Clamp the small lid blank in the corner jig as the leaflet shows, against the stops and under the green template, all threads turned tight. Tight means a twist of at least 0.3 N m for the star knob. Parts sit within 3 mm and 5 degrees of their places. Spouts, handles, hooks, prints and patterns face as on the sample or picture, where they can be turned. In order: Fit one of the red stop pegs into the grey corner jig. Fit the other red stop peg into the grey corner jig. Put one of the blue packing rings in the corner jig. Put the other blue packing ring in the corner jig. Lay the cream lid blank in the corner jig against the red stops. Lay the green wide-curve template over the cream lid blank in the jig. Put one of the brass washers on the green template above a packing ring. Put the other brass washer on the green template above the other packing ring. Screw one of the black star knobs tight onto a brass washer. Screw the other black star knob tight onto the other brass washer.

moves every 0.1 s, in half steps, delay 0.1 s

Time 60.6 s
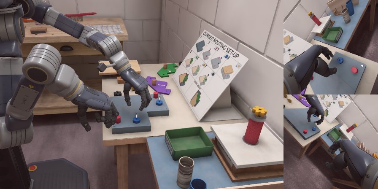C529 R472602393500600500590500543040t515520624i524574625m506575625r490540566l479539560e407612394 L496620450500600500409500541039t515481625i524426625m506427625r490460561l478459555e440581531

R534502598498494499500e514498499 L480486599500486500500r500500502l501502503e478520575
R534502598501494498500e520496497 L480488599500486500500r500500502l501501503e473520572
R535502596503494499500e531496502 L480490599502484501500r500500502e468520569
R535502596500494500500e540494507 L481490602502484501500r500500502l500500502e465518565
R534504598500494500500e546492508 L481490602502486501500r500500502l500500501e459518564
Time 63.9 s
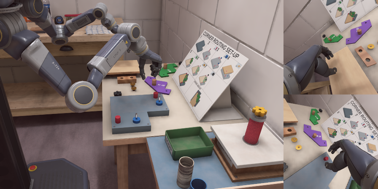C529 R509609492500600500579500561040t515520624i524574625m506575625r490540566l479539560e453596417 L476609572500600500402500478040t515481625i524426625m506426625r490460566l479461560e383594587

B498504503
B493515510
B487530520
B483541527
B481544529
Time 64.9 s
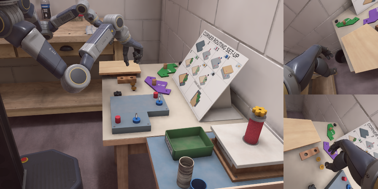C529 R490609527500600500572500569040t515520624i524574625m506575625r490540566l479539560e442596447 L448609604500600499405500468040t515481625i524426625m506426625r490460566l479461560e355594609

hold
hold
hold
hold
hold
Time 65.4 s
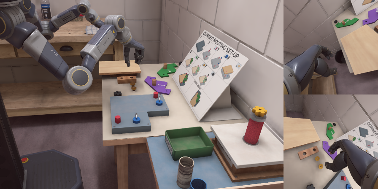C529 R491609527500600500572500569040t515520624i524574625m506575625r490540566l479539560e443596447 L448609603500600500405500468040t515481625i524426625m506426625r490460566l479461560e355594608

hold
hold
hold
Lt500503500i499495501m500498500r500500501
Lt499512501i499485502m500490502r500502512l501501504
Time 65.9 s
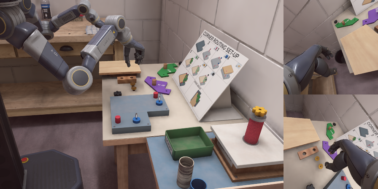C529 R491609527500600500572500569040t515520624i524574625m506575625r490540566l479539560e443596447 L449609603500600500405500468040t515481625i524426626m506426625r490460566l479461560e356594608

Lt500523501i498477501m499478502r498491538l501499526
Lt500526498i498478498m498474500r496455553l497476546
Lt500519497i498484497m498478499r496439541l491443539
Lm499488498r499450515l492442517
Lr501473499l496460496
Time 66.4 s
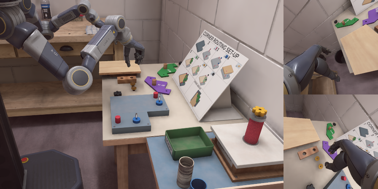C529 R491609526500600500572500569040t515520624i524574625m506575625r490540566l479539560e443596447 L449609603500600500405500468096t515510624i521399626m504396626r486412624l473423610e355594608

Lr501488498l500484493
R500498500t500504500i500496500m500496500 L497500498500498500500t500496501i500503500m500504500r501502499l501510503
R501492508503500502500t500505500 L492506494495488496500t500487501i500511500m500512500r500511500l501511505
R506488522506500505500i500496500m500496500 L487512491491476496500t500485501i500510500m500512500l500512503
R516502543510498510500t500500501i500500501m500500501 L483516490489470495500t500488500i500507499m500512500r500511500l500510500
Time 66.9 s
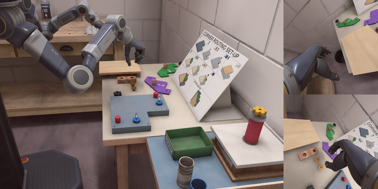C529 R491609528499600501572500569034t515523624i524571625m506572625r490540566l479539560e443596447 L448610603501600498407500464091t515507624i521402627m504399625r488402622l473411609e355596607

R525522565517498515500t500504500i500498500m500498500r500500499l500500499 L483518490489470495500t500489500i500509499m500512500r500511500
R529536573520498517500t500502500m500497500r500500501l501500500 L482518487487470493500t500487500i500511500m500512500r500511500l500505498
R528540574520498517500t500504499i500496499m500497499r500499500 L481518486487472493500t500488500i500511500m500512500r500512500l499507499
R526540570520498517500t500499500i500499500m500499500r500500501 L479518485487472493500t500489500i500512500m500512500r500512500l500511500
R523540564518498513500t500499500 L479520485486472492500t500490500i500512500m500512500r500512500l500511500e482528460
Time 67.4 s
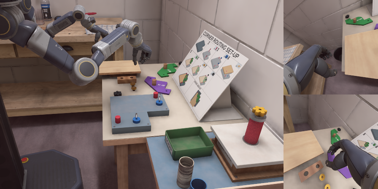C529 R498616547483597516571500571026t515527624i524568625m506568625r490540566l479539560e446592458 L444616599510599487422499438049t515484624i521420626m504421625r487421622l472426609e351604598

R516536543511500508500 L477520484485472494500t500491500i500512500m500512500r500513500l500505500
R508532520506500505500 L476520482485474494500t500490500i500511500m500511500r500506500l500503500
R503518507504500501500 L475518480483474493500t500495500i500506500m500505500r500506500
L476518478483474493500t500496500i500504500m500504500
L475518480483474493500m500501500l500501500
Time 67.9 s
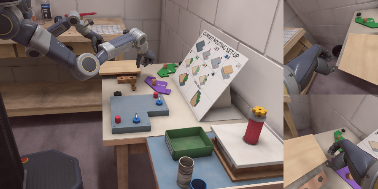C529 R501624556477594524570499571028t515526624i524568625m506568625r490540566l479539560e446591466 L438621594522595476441493420021t515472625i521436626m504436625r487436622l472435609e345613583

L477514481485476494500t501494498i500504499m500502499
L487508488491486496500t500498500i500501500m500501500
hold
hold
hold
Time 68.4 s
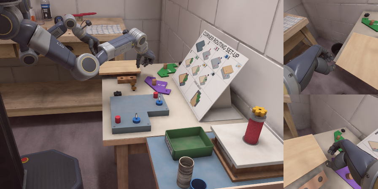C529 R501624556477594524570499571028t515526624i524568625m506568625r490540566l479539560e446591466 L435624591529591471452488413016t515469624i521438626m504438625r487437622l472435609e343618567

hold
L497500498
hold
hold
L498498499e497496515
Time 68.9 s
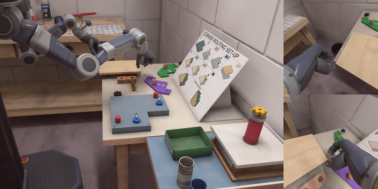C529 R501624556477594524570499571028t515526624i524568625m506568625r490540566l479539560e446591466 L435624591529591471452488413016t515469625i521438626m504438625r487437622l472435609e343618567

Le486488537
Le477480555
Le476474564
Le477470570
Le480464572
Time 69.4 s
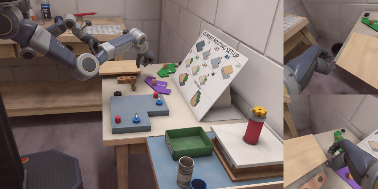C529 R501624556477594524570499571028t515526624i524568625m506568625r490540566l479539560e446591466 L435624591529591471452488413016t515469625i521438626m504438625r487437622l472435609e339615577

Le483458572
Le485454568
Le489450566
Le495454555
hold
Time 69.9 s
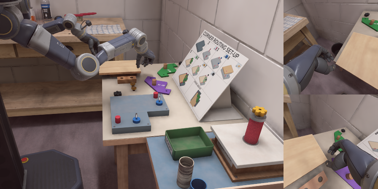C529 R501624556477594524570499571028t515526624i524568625m506568625r490540566l479539560e446591466 L435624591529591471452488413016t515469625i521438626m504438625r487437622l472435609e334603596

hold
hold
hold
R500516497 L501516496
R500534497 L505532494
R498542499 L507540493e499508492
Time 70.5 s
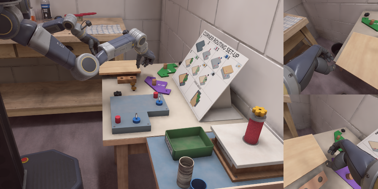C529 R501625556477594524570499571028t515526624i524568625m506568625r490540566l479539560e446591466 L435625591529591471452488413016t515469625i521438626m504438625r487437622l472435609e334600599

R498542499 L505542494
R496536499 L505538494
R492528501 L506530492
R488518506 L510520490
R485512507 L510512490
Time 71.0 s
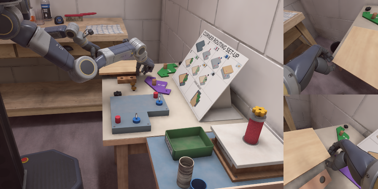C529 R501636556477594524570499571028t515526624i524568625m506568625r490540566l479539560e443594466 L437636589529591471452488413016t515469625i521438626m504438625r487437622l472435609e333603596

R489506505
L502500497
hold
hold
hold
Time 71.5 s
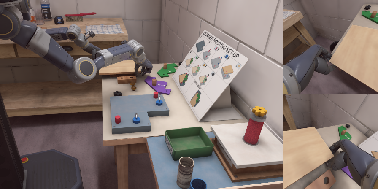C529 R499638558477594524570499571028t515526624i524568625m506568625r490540566l479539560e442595467 L439638588529591471452488413016t515469625i521438626m504438625r487437622l472435609e335604595

hold
hold
R498498496
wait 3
R496498499 L501498496
R493498503 L504498495
R493496503 L505498494
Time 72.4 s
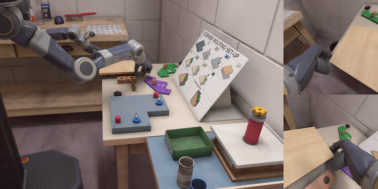C529 R498638558477594524570499571028t515526624i524568625m506568625r490540566l479539560e442595467 L439638588529591471452488413016t515469625i521438626m504438625r487437622l472435609e335604595

R493494503 L505494494
R494482501 L502482494t501499500
R495468496i500499500e510490493 L501468491t502499500
R501464471i500498500 L505464469t503498500
R505468445 L509468443t504498499e542508500
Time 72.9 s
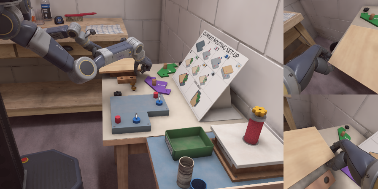C529 R498634557477595524570499571029t514525624i523569626m506568625r490540566l479539560e443595466 L440633587529591471452488413017t513470625i521438626m504438625r487437622l472435609e337604596

R511476419t501501500 L514476416i501500499e556516491
R515480405i501497499 L517480401e568522480
R514482399 L519482395t504498500e576522473
R514482402t502501500 L518482397t504499500e579518469
R513484403 L518484400t503498500i499500500m500501500r500505500l500505500e582512468
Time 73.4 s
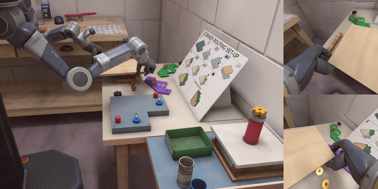C529 R503628534478594524571499571028t514525624i524568625m506568625r490540566l479539560e441598452 L444628563529591471452488413016t514469624i522437625m504438625r487437622l472435609e352609592

R513486403i500497500 L518486400t502493498i499503499m500502499e585506468
R513486403 L517486398t503489497i499505499m500503499e589498466
R514484402t502502500 L517484401e593492464
R514484402 L517484401l500501500e594486459
R516484403i500497499 L518484400t502495499m500501500r500501500e591480452
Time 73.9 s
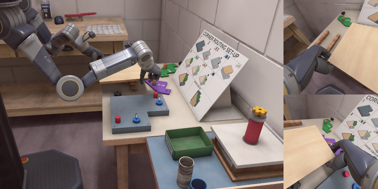C529 R507624507478594524571499571028t515525624i524568626m506568625r490540566l479539560e437600440 L449624537529591471452488413008t513463622i520439625m504441624r487442622l472440609e375610583

R515482405 L518482400t502498500i500503499l500501500e587476444
R513484403 L517482401t502500500i500502499r500502500e581474440
R513484403 L517484401t502501500i500501500m500499500e572470434
R516482403 L517484401e564468428
R514484402i499498500 L517482401t502501501i501500501e558466423
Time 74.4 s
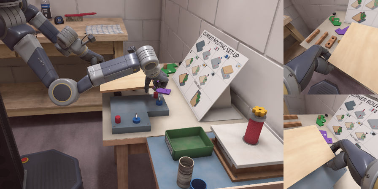C529 R512621480478594524571499571028t515525624i524567625m506568625r490540566l479539560e436598430 L454621510529591472452488413010t513465623i520439625m504441624r487444622l472441609e397603568

R514488402 L517486401t502501501e547466421
R514500402 L517500401t502501501m500499501e535468421
R514518409t503502500 L517520408
R508546441 L511546441t502500500i500500499
R500564476t503502500 L502564477
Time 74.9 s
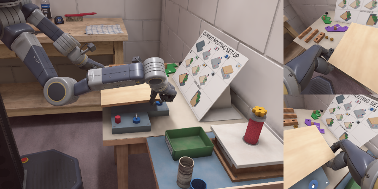C529 R517621456478594524570499571027t514526624i523568625m506568625r490540566l479539560e437593422 L459621485529591472452488413013t513467624i521438626m504440625r487444622l472441609e408595546

R495560496499500502500 L497560498t503500500
R496544502t503502500i501498500 L498542503
R496522502 L499520502
Lt502500500
hold
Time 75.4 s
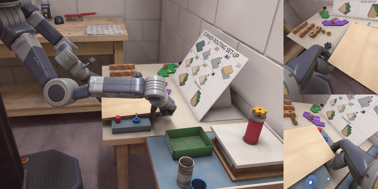C529 R517635453477594524570499571027t515526625i524568626m506568625r490540566l479539560e436595423 L459635482529591471452488413014t513468624i521438625m504440625r487444622l472441609e405599545

R496498502i500497499
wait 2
R496504502i499498499 L497502500
R496508502 L497506500i500500501
R496510502t503501499 L497508500
R496508502i500498500 L499508502
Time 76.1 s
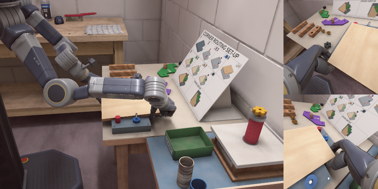C529 R517636453477594524570499571027t515526625i524567625m506568625r490540566l479539560e436595424 L459636482529591471452488413015t513468624i521437625m504440625r487444622l472441609e404599545

R496506502 L499508502
R499504502t502501500 L499504502
R505502496t500502500i500499500m500499500r500500499 L498502499
R511498491t499507499i500498499m500497499r500500498l500500498 L501500498e508492499
R513496489t499511498i499496499m500495498r500500497l500500497 L501498498
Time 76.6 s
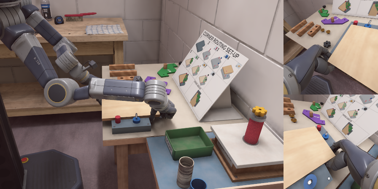C529 R518638452477594524570500571027t516526624i524567625m506568625r490540566l479539560e437595424 L460638482529591471452488413015t514469624i521437626m504440625r487444622l472441609e404600545

R510496493t500506499m500497499r500500497 L501498498
R504498495t499494501i500502501m500503501r500500502l500500502
R502498497i501504501r500500502l500500502
R501496498m500503501 L491496506
R501494498r500500501l500500501 L485494511
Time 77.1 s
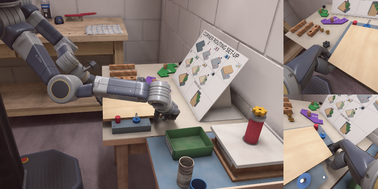C529 R521638450477594524570499571023t515529624i523566625m506567625r490540565l479539559e440592424 L460638481529591471452488413015t514469624i521437626m504440625r487444622l472441609e405599544

R502490497 L482490514m500498500r500495500l500497500
R502484497 L483484513t500501501r500494499l500494500
R502470497 L487474508r500494500
R502458497 L491462506
R501454498 L495456504
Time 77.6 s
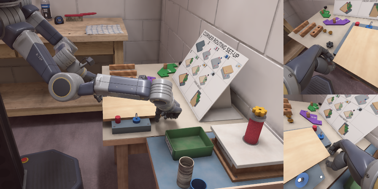C529 R522634449477594524570499571027t514526624i524568625m506568625r490540566l479539560e441590424 L457634484529591471452488413016t515469625i521438626m504438625r487439621l472436609e404600547

R500458500 L496458502
R497464500 L496464502
R497472500 L496474502
L497486500
R497494500
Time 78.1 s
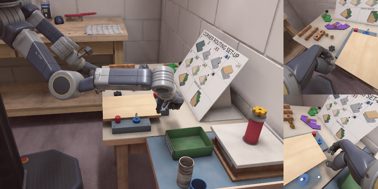C529 R523625449477594524570499571027t514526624i524568625m506568625r490540566l479539560e442587422 L456624484529591471452488413016t515469625i521438626m504438625r487437622l472435609e406598546

hold
hold
L499498502
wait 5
R496498505 L495500504
hold
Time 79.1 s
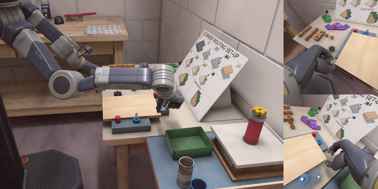C529 R523624449477594524570499571027t514526624i524568625m506568625r490540566l479539560e442587422 L456624484529591471452488413016t515469625i521438626m504438625r487437622l472435609e406597546

hold
L499498502
hold
R496494502t501495500i500504500m500504500 L501496506500502500500t500502500i500498500m500497500r500497500l500497500
R496474502i500505500m500505500 L514488532499510504500t500508500i500492500m500491500r500491500l500491500e507496535
R489452505500498497500e499490487 L526478563497520508500m500492500e505496565
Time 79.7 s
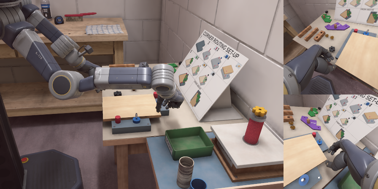C529 R522623449477594524570499571031t515524624i524570625m506570625r490540566l479539560e442587422 L456623486528591471450488414019t514470625i521436626m504436625r487436622l472434609e406598547

R468438517496494495500t500498500 L532472585497524508500e496500581
R442440529491492491500 L530470595500526507500e486500584
R421460537489488487500 L526472600502526504500e480500582
R408480542489486485500 L522474602503524502500e474500580
R404490544489484485500 L515478605504522501500e468502575
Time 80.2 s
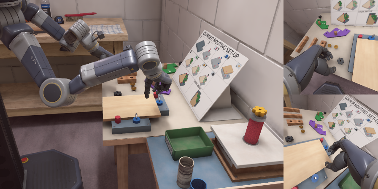C529 R509611455484597516565498576037t515521624i524573625m506573625r490540566l479539560e436592419 L465616510515593465433484428032t514477625i521430626m504429625r487429622l472427609e404597568

R406490545488484486500 L510480606506522499500e463500572
R404492547488484486500 L505484605508520499500e458500566
R408492545488484486500 L501486607508518499500e455500559
R421492537491486489500 L495488605508516499500e451500554
R437494529491490491500 L491490605510514497500e449500550
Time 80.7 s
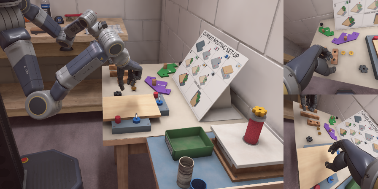C529 R485609467497600503553499585037t515521624i524573625m506573625r490540566l479539560e421605422 L467612540508595469420488441032t514477625i521430626m504429625r487428622l472427609e393598587

R465496517 L488494605511512498500e446500545
R489498505 L484496604510510500500e445500539
L479498604510508500500e444500533
L475500603510508500500e442502529
L472502601512508501500e441502524
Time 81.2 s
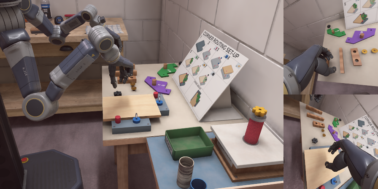C529 R479608470499600500551500586037t515521624i524573625m506573625r490540566l479539560e417608423 L463611569507597477414494449032t514477625i521430626m504429625r487428622l472427609e377598599

L467504600512506501500e442502519
R497500500 L463506599512504501500e441502517
L460506597510504500500e442502512
L456508594509504501500e443502508
L450510592509502501500e443502503
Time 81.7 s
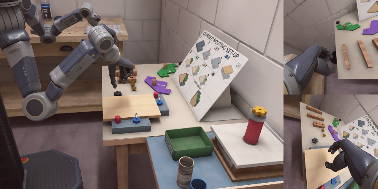C529 R479608470499600500551500586037t515521624i524573625m506573625r490540566l479539560e417608423 L453613597505599486412498453032t514477625i521430626m504429625r487428622l472427609e361599604

L446510592509500501500e446502500
L443512589510500503500e448502497
L441512585509498504500e450502494
L437514583508498503500e453502490
L434516581506498502500e452502488
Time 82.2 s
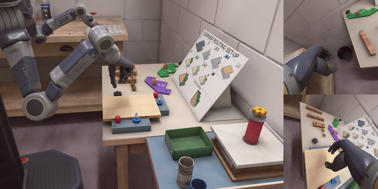C529 R479608470499600500551500586037t515521624i524573625m506573625r490540566l479539560e417608423 L438616622503600495412500453032t514477625i521430626m504429625r487428622l472427609e345599603

L431518576506496502500e455502487
L431516568508496503500
L436514558505496504500
L461508533503498502500
L487502511
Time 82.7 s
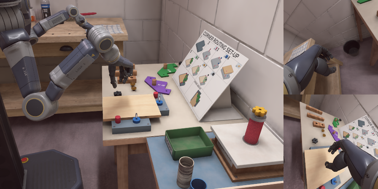C529 R479608470499600500551500586037t515521624i524573625m506573625r490540566l479539560e417608423 L420621641500600500413500450032t514477625i521430626m504429625r487428622l472427609e333600599

hold
hold
hold
hold
L498498496
R500500497
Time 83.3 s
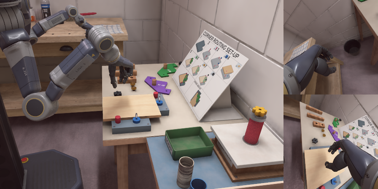C529 R479608470499600500551500586037t515521624i524573625m506573625r490540566l479539560e417608423 L420621642500600500413500450032t514477625i521430626m504429625r487428622l472427609e332600599

hold
L500498497
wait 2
B501500497
B506501488
B512503476
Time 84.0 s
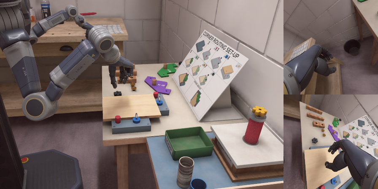C529 R479608469499600500551500586037t515521624i524573625m506573625r490540566l479539560e417608423 L421621641500600500413500451032t514477625i521430626m504429625r487428622l472427609e333601599

B518504463
B523505452
B528505442
R499500497 B532505435
B534505430
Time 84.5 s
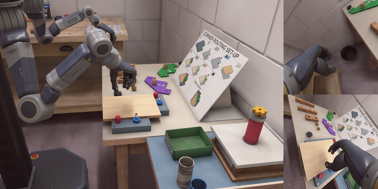C529 R483608456499600500563500577037t515521624i524573625m506573625r490540566l479539560e415608419 L452621634500600500407500465033t514477625i521430626m504429625r487428622l472427609e359601606

B535506427
B536506425
B535506427
B533505431
B530505438
